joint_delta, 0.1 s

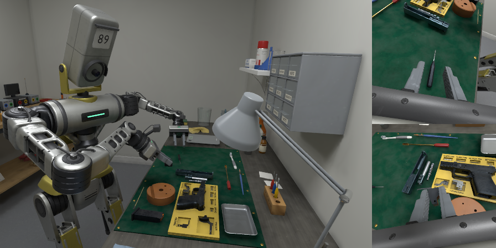R joints 77 7 -91 122 -148 73 68, 338 155 1011, 48 60 -64, 78 -63 0, 19. L joints 96 136 -114 105 -41 71 -99, 192 458 955, 52 -64 -57, -77 -64 0, 36. Torso joints 439. Base. Camera 842 -518 1401, -51 82 -27, 84 54 4

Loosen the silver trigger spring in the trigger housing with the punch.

R500500500500500500500481 L501496495489497508487500 B500500500
